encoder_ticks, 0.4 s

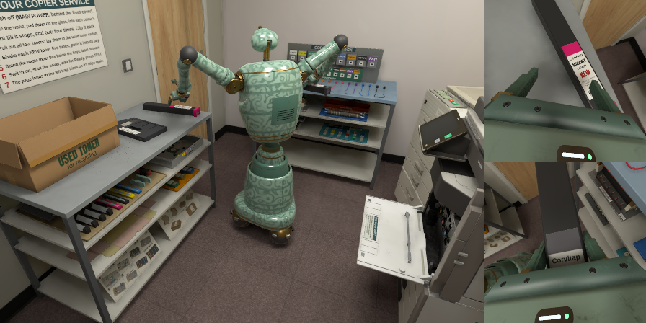R joints 40 138 -74 128 -1 28 -109, 312 -487 961, 61 27 -75, 40 -92 0, 62. L joints 25 130 -50 133 24 -17 -74, 407 495 956, 67 10 -73, 15 -99 0, 100. Torso joints 254. Base. Camera -1511 981 1629, 77 -39 -50, -45 -89 0
2508,3619,1205,3506,2035,2369,806,62,2327,3532,1477,3564,2318,1850,1206,100,254,0,0,2048

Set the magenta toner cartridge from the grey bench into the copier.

2513,3621,1202,3507,2035,2373,803,52,2176,3494,1683,3548,2544,1603,1334,100,255,0,0,2048
